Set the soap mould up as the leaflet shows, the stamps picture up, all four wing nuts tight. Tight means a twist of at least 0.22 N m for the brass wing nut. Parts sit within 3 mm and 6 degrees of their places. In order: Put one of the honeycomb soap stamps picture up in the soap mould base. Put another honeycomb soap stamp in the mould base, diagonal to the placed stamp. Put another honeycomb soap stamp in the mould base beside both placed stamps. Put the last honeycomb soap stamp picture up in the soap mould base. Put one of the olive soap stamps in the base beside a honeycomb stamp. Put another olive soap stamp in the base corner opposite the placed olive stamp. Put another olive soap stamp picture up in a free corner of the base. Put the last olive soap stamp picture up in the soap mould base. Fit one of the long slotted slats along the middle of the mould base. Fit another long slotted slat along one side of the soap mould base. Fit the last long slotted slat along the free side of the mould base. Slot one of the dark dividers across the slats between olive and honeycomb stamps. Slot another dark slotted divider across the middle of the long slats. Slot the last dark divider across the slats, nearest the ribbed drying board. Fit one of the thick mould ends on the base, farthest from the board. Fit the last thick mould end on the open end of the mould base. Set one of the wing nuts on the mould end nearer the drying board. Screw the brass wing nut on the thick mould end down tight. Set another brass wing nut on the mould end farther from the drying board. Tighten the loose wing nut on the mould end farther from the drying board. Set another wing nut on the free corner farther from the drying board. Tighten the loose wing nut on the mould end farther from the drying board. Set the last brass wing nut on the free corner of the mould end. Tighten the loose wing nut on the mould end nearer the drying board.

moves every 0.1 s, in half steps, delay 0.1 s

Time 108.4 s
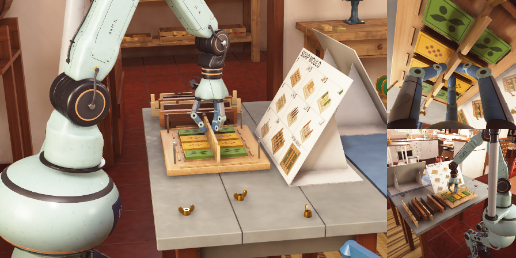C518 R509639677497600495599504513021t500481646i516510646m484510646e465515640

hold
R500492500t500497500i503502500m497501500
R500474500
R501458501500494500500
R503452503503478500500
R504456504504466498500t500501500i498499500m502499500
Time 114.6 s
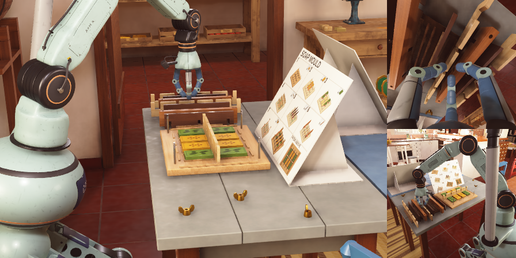C518 R491636761500600500492500600021t500481647i516509646m484509646e444529702

R500516500
R500518500
R500518500t500501500i500499500
R500516500t500505498i495497497m505497497
R500512500t500504500i497498500m503498500
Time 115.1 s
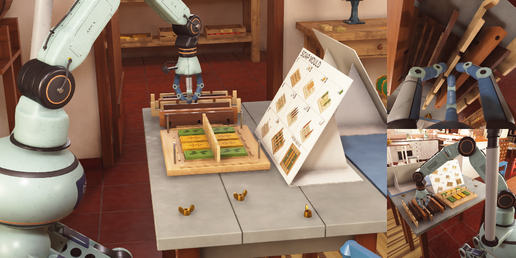C518 R491640761500600500492500600021t500481647i516509646m484509646e446531703

R500506500t500505498i493496497m507496497
R500504500t500502501i499500502m501500502
Rt500498500i498499501m502499501
Ri503501502m501499502
Rt500504498i497498498m503497498
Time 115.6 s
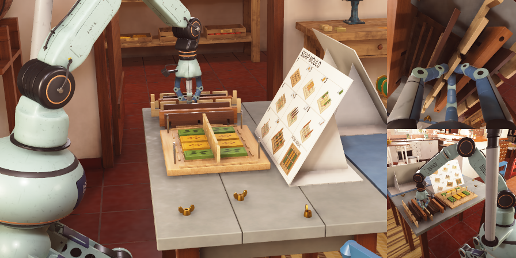C518 R491642761500600500492500600012t500485646i511507646m489507646e446531704

Rt500513495i487492492m513492492
Rt500520491i478488485m520488485
Rt500520489i480487485m520487484
Ri484487487m517487486
Rt500519489m516487487
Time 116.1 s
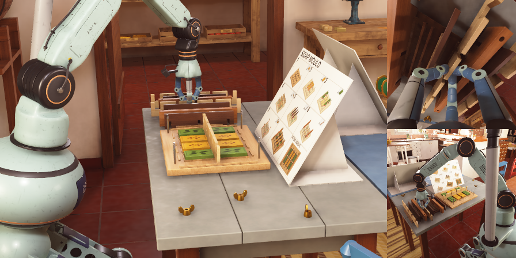C518 R491642761500600500492500600003t500487646i506505643m495505643e446531704

R500496500i485487488
R500492500
R500484500
R500476500
R499466501m515486487
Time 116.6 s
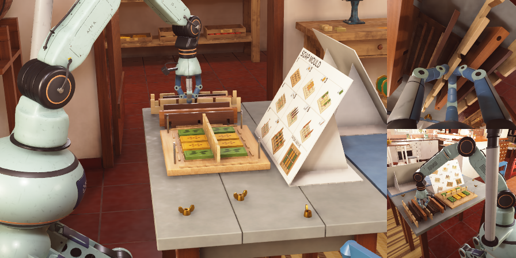C518 R491640761500600500492500600003t500487646i506505643m495505643e446531703

R499460501
R500458500
R501460499t500520488i486486488m514486488
R500468500
R500480500
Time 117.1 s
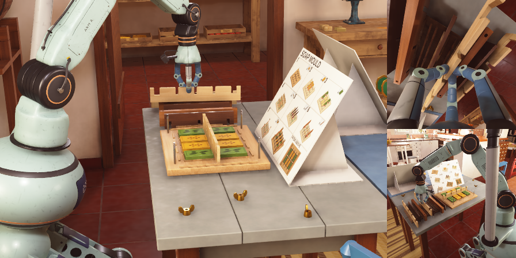C518 R491630761500600500492500600003t500487646i506505643m494505644e443527700

R500492500
Ri487485489m514485488
hold
hold
R503478497500502500500
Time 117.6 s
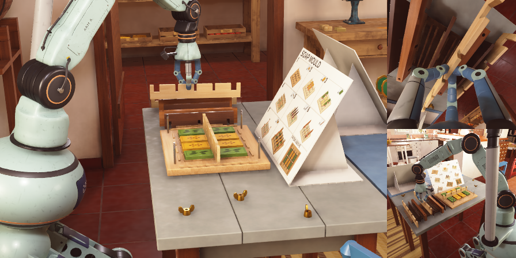C518 R491628761500600500492500600003t500487646i506505644m494505644e442526700

R508456488500506500500
R519446466500514500500i488485489m513485488
R532446443499522501500
R546456420499530501500
R558470401500536500500
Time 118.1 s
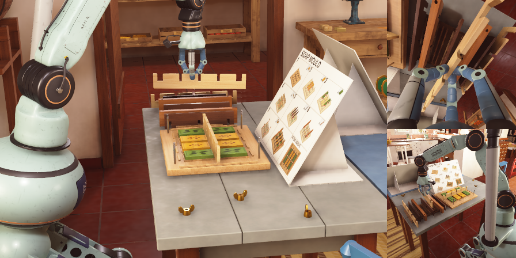C518 R496616752500600500506500600003t500487646i506505644m494505644e441523694

R564482389499542501500t500521487m512485489
R566490387497548500500
R566496387497552500500i489485490
R564498387497552500500
R554498391497548500500
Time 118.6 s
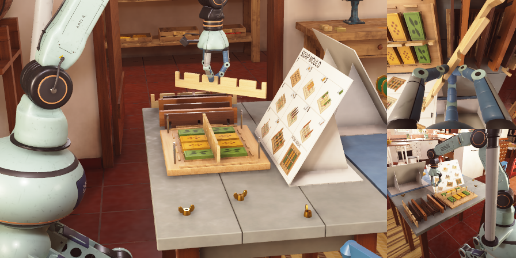C518 R513613721499600500547501588003t500487646i506505644m494505644e442520682

R540500400497544500500
R519500408497540500500
R498500415497536500500t500522487i490485491m511485490
R474500420496536499500
R450500428496536499500
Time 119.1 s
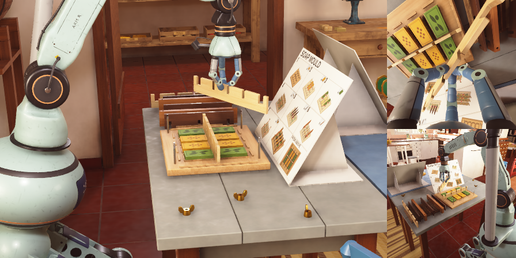C518 R519613695498600499577502564003t500487646i506505644m494505644e443519674

R425500437497538500500
R410502447499540501500
R403512454499540501500
R410526461497534500500
R424550467497530500500t499522486i491485491m510484490
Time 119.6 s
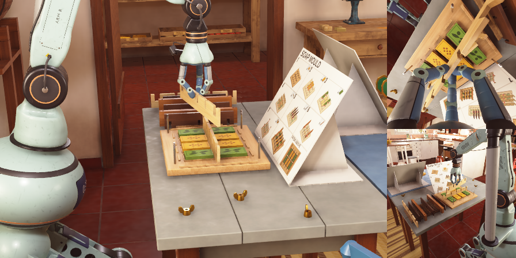C518 R499614681498600499594502535003t500487646i506505644m494505644e425510667

R440566473499528501500
R463568484499520501500
R481560493499514501500
R493546499
R499530499t499523485i492485491m509484490
